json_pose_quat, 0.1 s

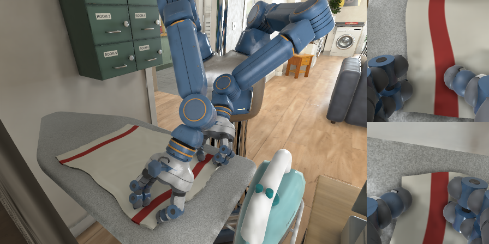R 656 -351 905, 35 -53 -78, -69 -71 17, 32, tips 0 -27 115, 15 28 117, -15 27 117. L 514 -190 905, 61 -40 -69, -68 -71 -20, 32, tips 0 27 115, 15 -28 117, -15 -27 117. Camera 958 -319 1254, -88 11 -46, 15 99 -4
{"right": {"position": [0.656, -0.351, 0.905], "rotation": [0.197, 0.883, -0.328, 0.271], "gripper": 0.032, "thumb": [0.000, -0.027, 0.115], "index": [0.015, 0.028, 0.117], "middle": [-0.015, 0.027, 0.117]}, "left": {"position": [0.514, -0.190, 0.905], "rotation": [0.060, 0.837, -0.378, 0.392], "gripper": 0.032, "thumb": [0.000, 0.027, 0.115], "index": [0.015, -0.028, 0.117], "middle": [-0.015, -0.027, 0.117]}}

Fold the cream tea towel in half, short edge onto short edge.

{"right": {"position": [0.657, -0.351, 0.902], "rotation": [0.198, 0.884, -0.328, 0.268], "gripper": 0.037, "thumb": [0.000, -0.030, 0.117], "index": [0.015, 0.027, 0.117], "middle": [-0.015, 0.028, 0.117]}, "left": {"position": [0.515, -0.190, 0.903], "rotation": [0.060, 0.837, -0.379, 0.390], "gripper": 0.037, "thumb": [0.000, 0.030, 0.116], "index": [0.015, -0.027, 0.117], "middle": [-0.016, -0.028, 0.118]}}
